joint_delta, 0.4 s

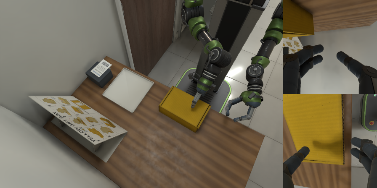R joints -45 2 102 -39 -68 -130, 475 50 124, 21 -1 -98, -98 3 -21, 81, tips 0 -50 146, 12 49 147, -12 49 147. L joints 1 -29 105 -105 -22 1, 480 225 136, 91 -29 -30, 35 93 15, 26, tips 0 22 145, 12 -21 146, -12 -21 146. Torso joints 775. Base. Camera 930 103 979, -34 -32 -88, -55 83 -9

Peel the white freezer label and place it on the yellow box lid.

R553482543549471512494t500505500i500496500m500496500 L499500500501499499500t500500500i500499500m500500500 B500500500
